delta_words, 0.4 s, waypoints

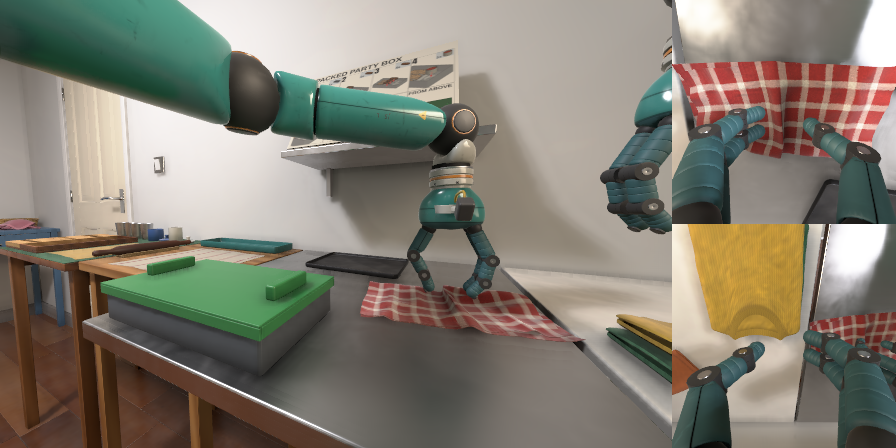R 348 9 218, -3 100 1, -95 -3 31, 42, tips 0 -30 146, 12 29 147, -12 29 147. L 178 117 344, 2 100 -1, -96 2 29, 42, tips 0 30 146, 12 -29 147, -12 -29 147. Base. Head 24 4. Camera 159, 0 7 100, 100 0 0

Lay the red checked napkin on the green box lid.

R right 0 open 1t500500500i500501501m500500500 L down 26 tipaway 0 open 1t500500500i500499500m500500500 B500500500
